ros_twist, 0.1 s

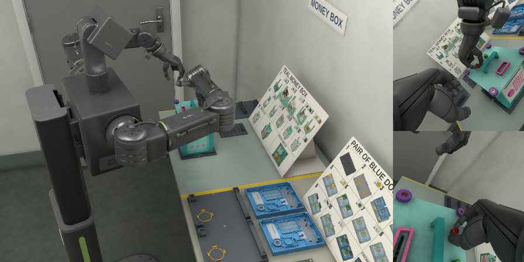R 500 209 185, 0 1 -100, 70 71 0, 6, tips 14 25 105, 13 51 105, 6 38 52, -9 36 47, -18 35 43. L 432 330 264, 0 -1 -100, -88 48 -1, 30, tips 13 -18 104, 20 -60 105, 5 -60 105, -8 -34 56, -18 -33 50. Base. Camera -177 -1109 1092, 36 73 -58, 89 -45 -2

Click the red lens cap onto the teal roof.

right_twist: {linear: {x: 0.000, y: 0.000, z: 0.000}, angular: {x: 0.00, y: 0.00, z: 0.00}}
right_gripper: {position: 0.012}
right_thumb: {thumb_x: -0.005, thumb_y: -0.015, thumb_z: 0.000}
right_index: {index_x: 0.000, index_y: 0.021, index_z: -0.002}
right_middle: {middle_x: 0.000, middle_y: -0.005, middle_z: 0.020}
right_ring: {ring_x: 0.003, ring_y: -0.004, ring_z: 0.033}
right_little: {little_x: -0.005, little_y: 0.000, little_z: 0.021}
left_twist: {linear: {x: 0.000, y: 0.000, z: 0.000}, angular: {x: 0.00, y: 0.00, z: 0.00}}
left_gripper: {position: 0.030}
left_thumb: {thumb_x: 0.000, thumb_y: 0.000, thumb_z: 0.000}
left_index: {index_x: 0.000, index_y: 0.000, index_z: 0.000}
left_middle: {middle_x: 0.000, middle_y: 0.000, middle_z: 0.000}
left_ring: {ring_x: 0.000, ring_y: 0.000, ring_z: 0.000}
left_little: {little_x: 0.000, little_y: 0.000, little_z: 0.000}
cmd_vel: {linear: {x: 0.000, y: 0.000}, angular: {z: 0.00}}
